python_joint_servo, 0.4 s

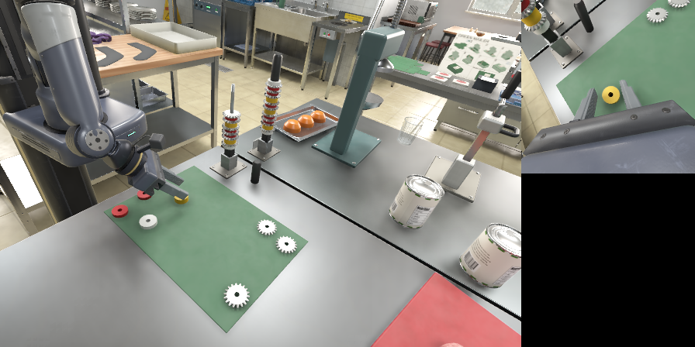R joints 26 46 110 77 45 35, 475 -29 42, 43 56 -71, 79 -61 0, 44. Torso joints 495. Base. Camera 859 -420 512, -32 73 -61, 87 48 11
arm.servo_j([0.449, 0.794, 1.912, 1.340, 0.791, 0.610])
arm.gripper.move(0.044)
torso.move(0.495)
base.move(0.000, 0.000, 0.000)

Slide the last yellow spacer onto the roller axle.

arm.servo_j([0.448, 0.805, 1.908, 1.346, 0.790, 0.602])
